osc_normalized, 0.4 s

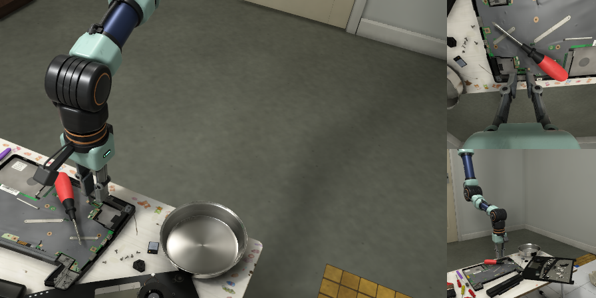R 353 39 550, 0 0 -100, -7 -100 0, 18. Base. Camera 773 388 1175, -69 -20 -69, -37 92 11

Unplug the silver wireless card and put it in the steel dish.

[-0.002, 0.000, 0.064, 0.000, 0.000, 0.000, 1.00, 0.000, 0.000, 0.000]
